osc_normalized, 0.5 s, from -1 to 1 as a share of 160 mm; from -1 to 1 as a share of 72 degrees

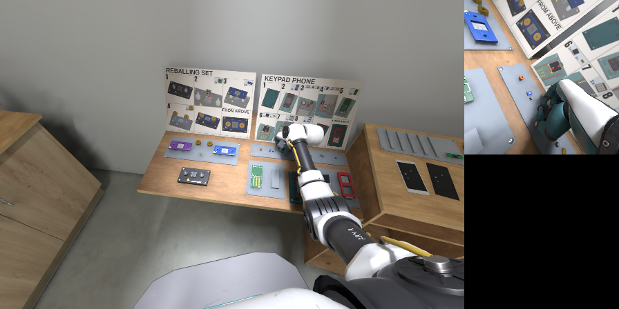R 588 -351 10, 0 0 -100, 98 19 0, 3, tips 18 33 107, 18 59 108, 6 43 69, -10 41 61, -22 40 55. Base. Camera 68 -19 701, 61 -12 -78, -20 -98 0

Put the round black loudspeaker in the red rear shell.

[-0.630, -0.078, 0.121, -0.003, 0.000, 0.261, 0.99, 0.000, 0.000, 0.000, 0.000, 0.000, 0.000, 0.000, 0.000, 0.000, 0.000, 0.000, 0.000, 0.000, 0.000, 0.000, 0.000, 0.000, 0.000]
